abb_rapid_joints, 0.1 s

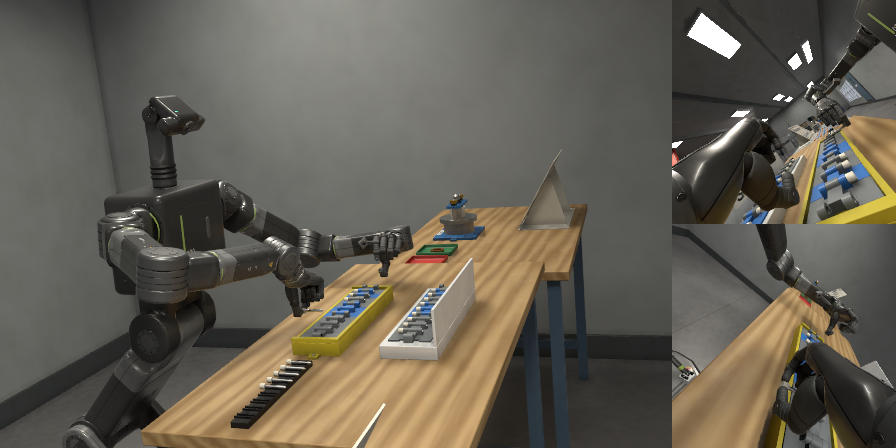R joints 86 44 -95 116 101 -41 -27, 358 -21 52, -1 15 -99, -1 99 15, 1, tips 18 34 106, 19 56 108, 7 45 63, -10 43 56, -22 41 52. L joints 35 44 -22 76 139 -79 -83, 477 214 103, 8 -81 -57, -5 57 -82, 22, tips 17 -22 107, 17 -73 108, 6 -44 74, -10 -40 66, -21 -39 59. Torso joints 296. Base. Camera 1112 -1604 580, -37 91 -18, 93 36 -11
T_ROB_R: MoveAbsJ [85.6,43.9,-94.7,116.3,101.2,-41.3,-27.4], vmax, fine, tool0;
T_ROB_R: g_MoveTo 1.2;
T_ROB_R: Set_thumb [18.3,34.4,106.3];
T_ROB_R: Set_index [19.0,56.2,108.0];
T_ROB_R: Set_middle [6.6,45.2,63.2];
T_ROB_R: Set_ring [-9.9,42.9,56.5];
T_ROB_R: Set_little [-21.9,41.3,51.6];
T_ROB_L: MoveAbsJ [35.3,44.2,-22.2,75.9,139.4,-79.0,-83.0], vmax, fine, tool0;
T_ROB_L: g_MoveTo 21.7;
T_ROB_L: Set_thumb [16.8,-21.5,106.6];
T_ROB_L: Set_index [17.0,-72.6,107.9];
T_ROB_L: Set_middle [6.5,-43.9,73.9];
T_ROB_L: Set_ring [-9.7,-40.0,66.0];
T_ROB_L: Set_little [-21.5,-39.2,59.4];
Set_torso [295.7];
Set_base [0.0,0.0,0.0];

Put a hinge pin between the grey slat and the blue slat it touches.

T_ROB_R: MoveAbsJ [88.1,31.8,-97.4,114.4,91.3,-38.8,-12.0], vmax, fine, tool0;
T_ROB_R: g_MoveTo 0.5;
T_ROB_R: Set_thumb [18.8,39.2,104.3];
T_ROB_R: Set_index [19.8,51.6,105.3];
T_ROB_R: Set_middle [6.3,45.2,64.0];
T_ROB_R: Set_ring [-9.9,43.0,56.1];
T_ROB_R: Set_little [-21.6,41.3,51.7];
T_ROB_L: MoveAbsJ [35.3,44.2,-22.2,75.9,139.4,-78.9,-82.9], vmax, fine, tool0;
T_ROB_L: g_MoveTo 21.6;
T_ROB_L: Set_thumb [16.7,-21.6,106.7];
T_ROB_L: Set_index [17.0,-72.7,108.0];
T_ROB_L: Set_middle [6.5,-43.2,73.3];
T_ROB_L: Set_ring [-9.8,-40.1,65.5];
T_ROB_L: Set_little [-20.9,-39.5,58.6];
Set_base [-0.1,0.1,0.0];
